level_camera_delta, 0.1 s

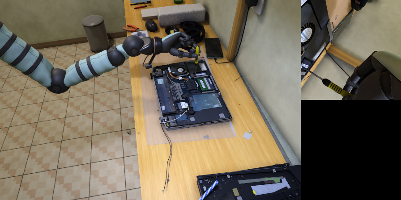R 132 484 684, 86 18 -47, 48 3 88, 4, tips 15 36 124, 21 55 125, 5 54 125, -12 43 56, -28 40 51. Base. Camera 610, -6 73 69, 100 8 0

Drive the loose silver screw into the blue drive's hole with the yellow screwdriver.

R501500500501493500496t505533484i498480490m500484490r500500501l500500500 B500500500
